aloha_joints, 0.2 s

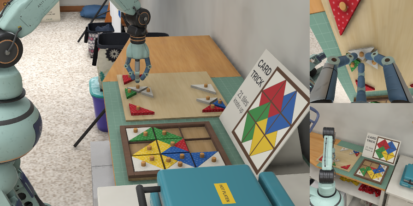R joints -28 38 95 -4 42 69, 466 248 63, 0 0 -100, 78 -63 0, 23, tips 0 -20 146, 17 9 146, -17 9 146. Torso joints 307. Base. Camera 249 -1655 842, 14 90 -42, 99 -14 2
[-0.482, 0.657, 1.665, -0.068, 0.737, 1.207, 0.16, 0.000, -0.020, 0.146, 0.017, 0.009, 0.146, -0.017, 0.009, 0.146, 0.307, 0.000, 0.000, 0.000]

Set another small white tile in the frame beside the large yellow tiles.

[-0.480, 0.660, 1.667, -0.068, 0.731, 1.206, 0.16, 0.000, -0.020, 0.146, 0.017, 0.010, 0.147, -0.017, 0.010, 0.146, 0.307, 0.000, 0.000, 0.000]
